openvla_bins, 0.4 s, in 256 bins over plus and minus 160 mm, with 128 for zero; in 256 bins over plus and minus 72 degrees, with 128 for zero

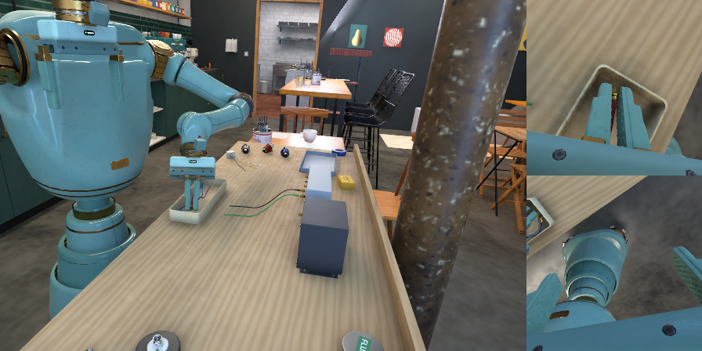R -309 -137 588, -5 94 35, -50 28 -82, 110. L -177 75 823, 2 97 -26, -99 -2 -16, 7. Base. Camera 1255, 5 -94 -35

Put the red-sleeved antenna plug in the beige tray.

128 128 128 128 128 128 255 127 132 129 127 125 125 52 128 128 128
